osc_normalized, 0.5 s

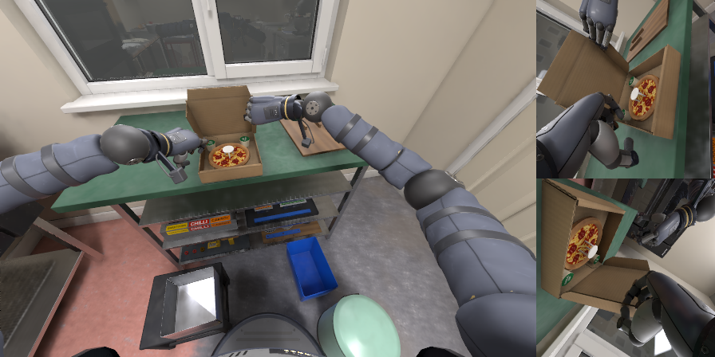R 694 48 180, 89 40 -22, -43 90 -10, 0, tips 18 37 106, 20 51 108, 6 45 63, -10 43 56, -22 42 50. L 561 229 90, 40 19 -90, -78 59 -23, 23, tips 17 -21 106, 17 -73 108, 6 -44 74, -10 -40 66, -22 -39 60. Base. Head 0 46. Camera 131 0 443, 70 0 -72, 0 -100 0

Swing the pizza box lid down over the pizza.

[0.000, 0.000, 0.000, 0.000, 0.000, 0.000, 0.99, 0.000, 0.000, 0.000, 0.000, 0.000, 0.000, 0.000, 0.000, 0.000, 0.000, 0.000, 0.000, 0.000, 0.000, 0.000, 0.003, 0.273, 0.036, 0.245, -0.074, -0.492, 0.53, 0.000, 0.000, 0.000, 0.000, 0.000, 0.000, 0.000, 0.000, 0.000, 0.000, 0.000, 0.000, 0.000, 0.000, 0.000, 0.000, 0.000, 0.000, 0.000, 0.000]
